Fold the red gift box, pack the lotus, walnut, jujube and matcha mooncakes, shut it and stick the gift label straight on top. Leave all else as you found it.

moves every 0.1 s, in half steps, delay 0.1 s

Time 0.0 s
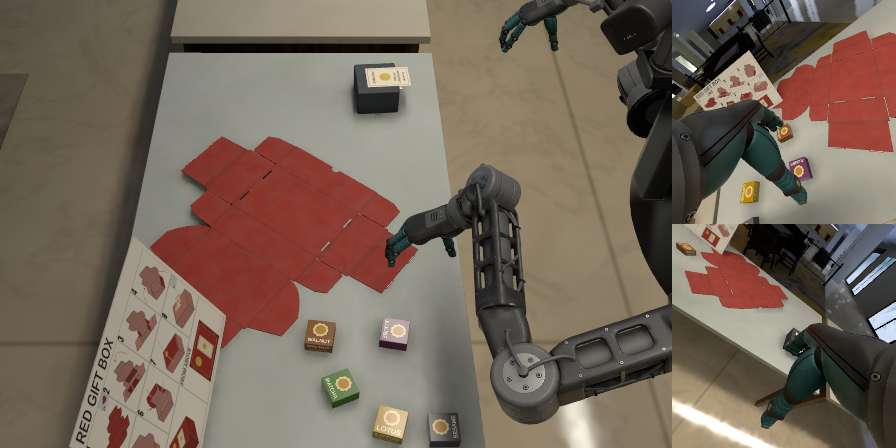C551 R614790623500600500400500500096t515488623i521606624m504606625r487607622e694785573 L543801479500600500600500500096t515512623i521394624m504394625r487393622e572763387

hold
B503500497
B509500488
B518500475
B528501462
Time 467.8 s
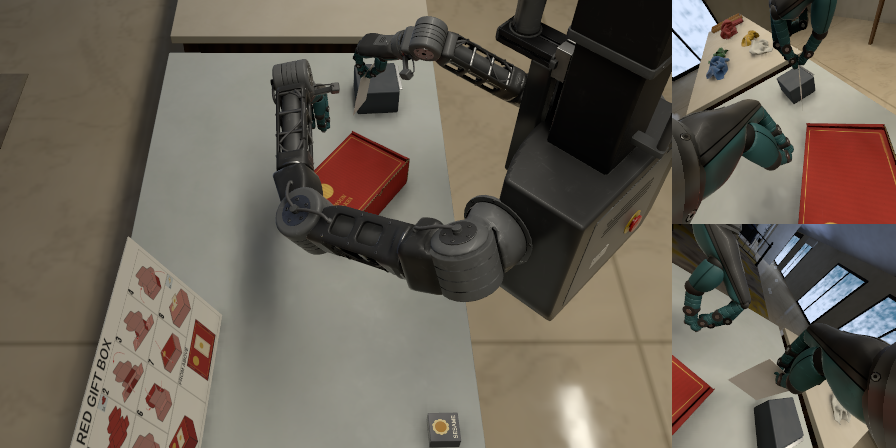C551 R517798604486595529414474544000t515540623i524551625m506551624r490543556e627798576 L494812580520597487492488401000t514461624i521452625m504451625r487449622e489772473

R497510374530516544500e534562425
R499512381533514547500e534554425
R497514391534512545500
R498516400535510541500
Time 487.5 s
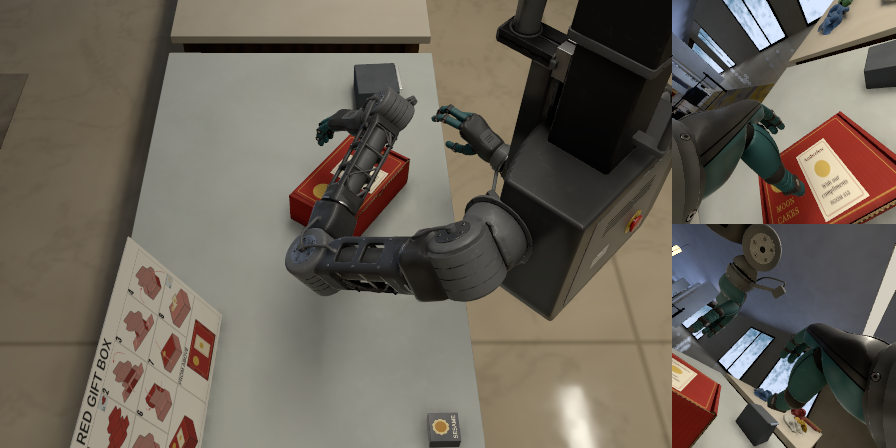C551 R562808568440547565458413525062t515508624i524585625m506585625r490540566e684788566 L507812562494600504578507438089t515505624i521401625m504401625r487401622e493789462

R512484511 L480470484
R504494504500500500500
hold
hold
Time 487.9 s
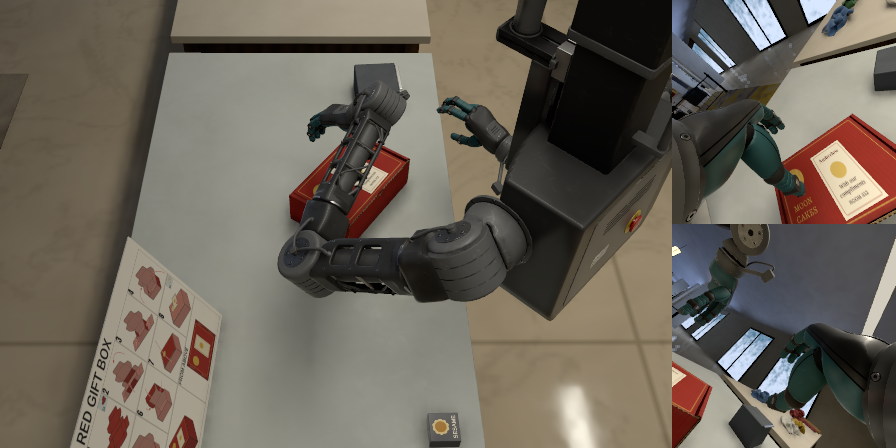C551 R565805571440547565458413525062t515508624i524585625m506585625r490540566e686782568 L503805558494600504578507438090t515505624i521401625m504401625r487401622e490787460

L500500500
hold
hold
hold
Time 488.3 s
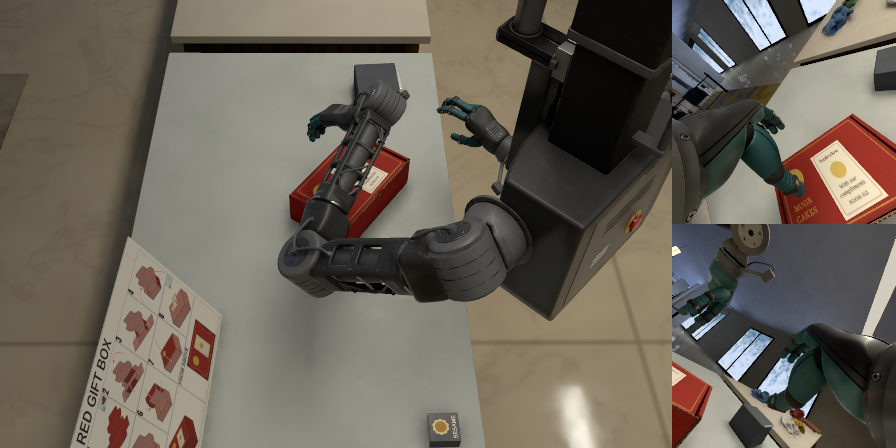C551 R565805571440547565458413525062t515508624i524585625m506585625r490540566e686782568 L503805558494600504578507438090t515505624i521401625m504401625r487401622e490787460

hold
hold
hold
hold
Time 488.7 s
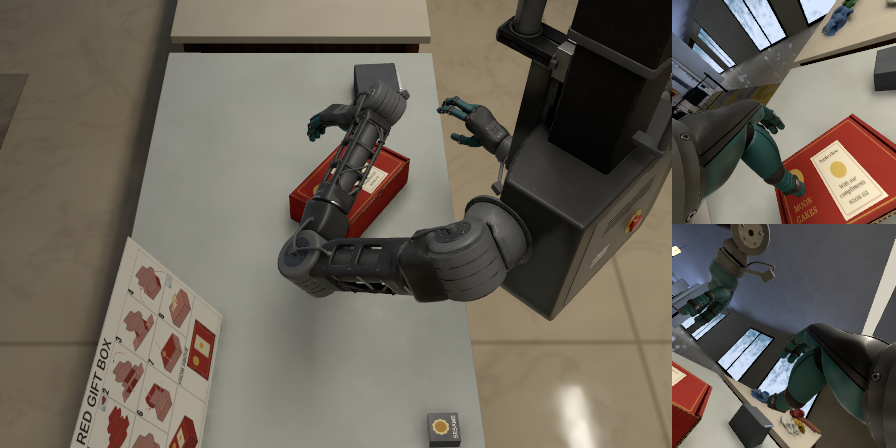C551 R565805571440547565458413525062t515508624i524585625m506585625r490540566e686782568 L503805558494600504578507438090t515505624i521401625m504401625r487401622e490787460

done
